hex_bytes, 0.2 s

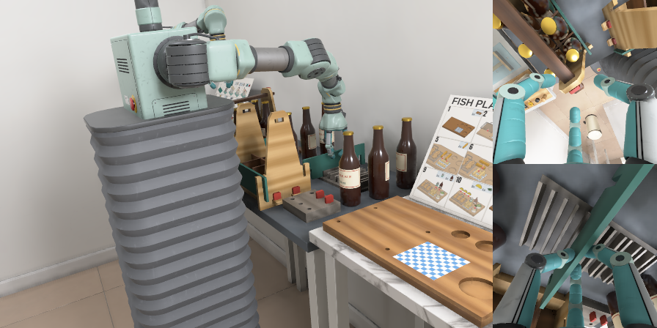R 265 455 1390, 0 100 0, 45 0 -89, 17, tips 0 -9 145, 17 12 147, -17 12 147. L -107 190 1568, 1 100 -2, 45 -3 -89, 63, tips 0 39 147, 34 -20 147, -34 -20 147. Base. Camera 538, -4 31 95, 99 11 0

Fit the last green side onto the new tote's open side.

800800800800800800FE08008387F87F27A47ED81F7AD7F78008008008008008008F9800800800800800800800800800800800800
